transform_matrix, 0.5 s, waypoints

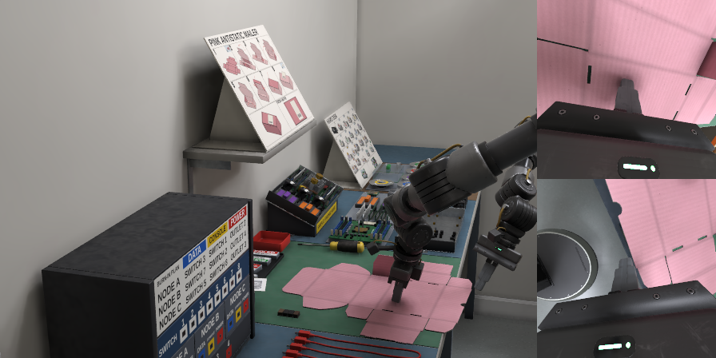R 357 -61 22, 36 33 -87, 93 -10 35, 0. L 535 82 18, 22 -19 -96, 3 -98 21, 0. Base. Camera 58 1805 814, 42 -87 -27, -90 -43 -1
right matrix: -0.029 0.932 0.360 0.357 0.939 -0.099 0.330 -0.061 0.344 0.348 -0.872 0.022; gripper: 0.000
left matrix: 0.976 0.030 0.216 0.535 0.073 -0.978 -0.194 0.082 0.205 0.205 -0.957 0.018; gripper: 0.000
base: 0.000 0.000 0.000

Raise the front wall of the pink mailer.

right matrix: -0.031 0.930 0.367 0.380 0.940 -0.097 0.327 -0.059 0.340 0.355 -0.871 0.012
left matrix: 0.976 0.030 0.213 0.535 0.073 -0.978 -0.196 0.082 0.203 0.207 -0.957 0.009
